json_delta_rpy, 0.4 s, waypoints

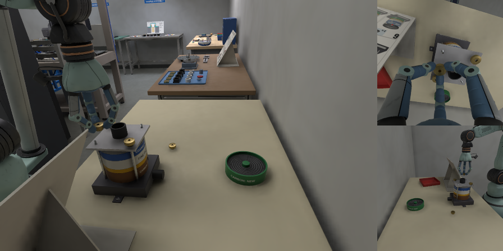R 265 10 209, -1 0 -100, 39 92 0, 20, tips 0 -19 146, 16 9 146, -16 9 146. Base. Camera 500 -430 431, -4 88 -47, 100 2 -5

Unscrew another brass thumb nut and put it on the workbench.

{"arm": {"position": {"x": 114.5, "y": -19.8, "z": -1.8}, "rotation": {"roll": -0.5, "pitch": 0.0, "yaw": -36.8}, "grip": 0.03, "thumb": {"thumb_x": 0.0, "thumb_y": 10.6, "thumb_z": -5.1}, "index": {"index_x": -11.5, "index_y": -7.0, "index_z": -6.5}, "middle": {"middle_x": 12.5, "middle_y": -7.0, "middle_z": -7.0}}, "base": {"forward": 0.1, "left": 0.2, "turn_left": 0.0}}
